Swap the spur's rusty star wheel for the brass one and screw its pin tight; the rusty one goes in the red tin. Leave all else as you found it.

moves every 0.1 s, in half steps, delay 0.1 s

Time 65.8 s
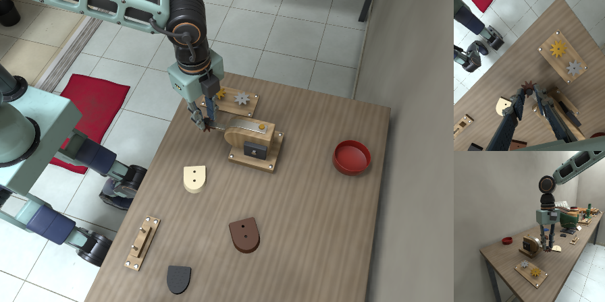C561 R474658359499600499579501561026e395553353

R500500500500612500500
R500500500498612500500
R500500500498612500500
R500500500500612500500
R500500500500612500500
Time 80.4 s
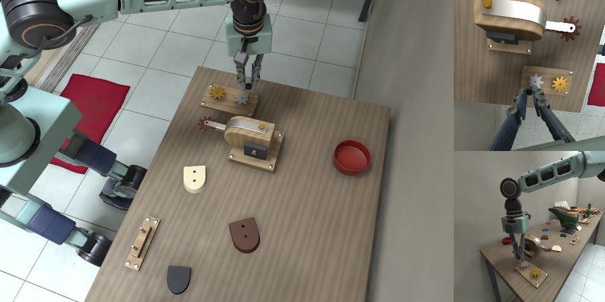C561 R501661387499600500400499494015e421576355

R500502498
R500514492
R500526488
R500528490
R498522494
R500518498500500498500
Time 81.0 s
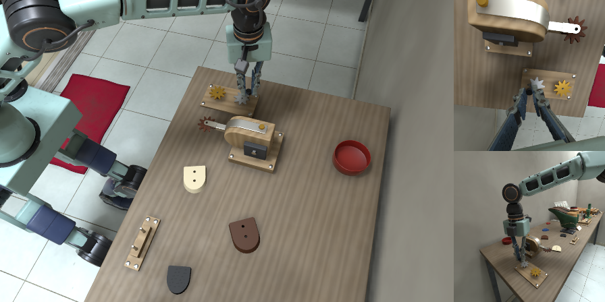C561 R501665386499600500400499493015e422576353

R500516500
hold
R500502500500500500517
hold
hold
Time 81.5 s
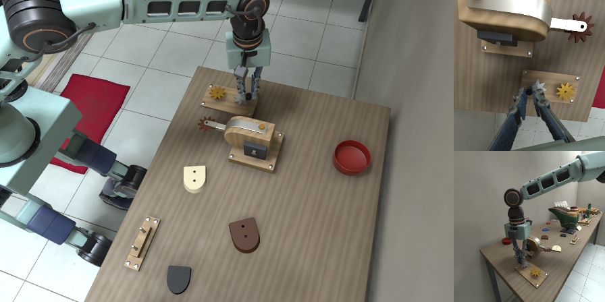C561 R501669385500600500400500493015e422577353

hold
hold
hold
R498478500500502500500
R494452496502508498528
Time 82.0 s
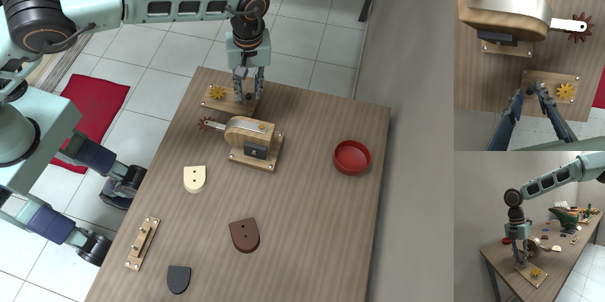C561 R501669385500600500400500493032e422577353

R480434484502528492500
R466430470502552488500
R454442460504570484500
R446464452508578482500
R440484448512582480500
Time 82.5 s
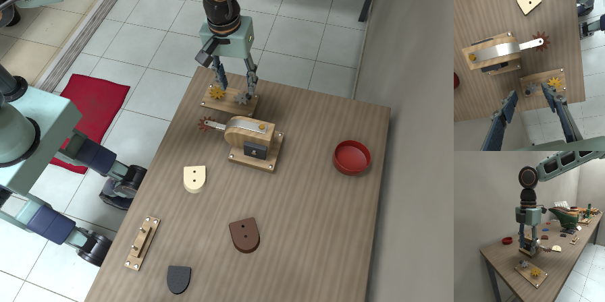C561 R494653379509600500405509529060e407561351

R440494448514582482500
R438500448518582482500
R440502450520580482500
R442504452522578482500
R450510458524572484500
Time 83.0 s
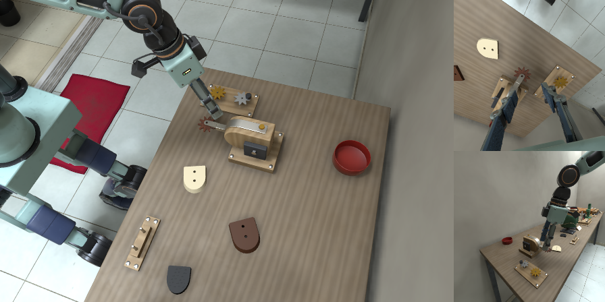C561 R475651364531595500463512592060e379546351

R470516474520554488500
R488520490514538492500
R498516498506518498500
R498506498502506500500
R500500500
